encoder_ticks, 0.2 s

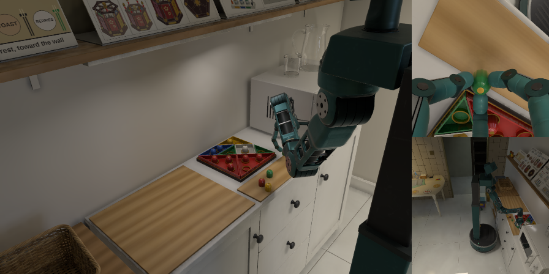R joints 30 28 96 -28 -93 -143, 466 -285 860, 0 0 -100, -24 97 0, 20, tips 0 -18 153, 17 10 152, -15 9 152. Torso joints 626. Base. Camera -306 685 1568, 71 -52 -47, -60 -80 -4
2391,2365,3137,1731,992,417,20,0,-18,153,17,10,152,-15,9,152,626,0,0,2048

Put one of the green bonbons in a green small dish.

2339,2420,3059,1743,1019,411,5,0,-13,150,9,6,149,-8,4,148,626,0,0,2048
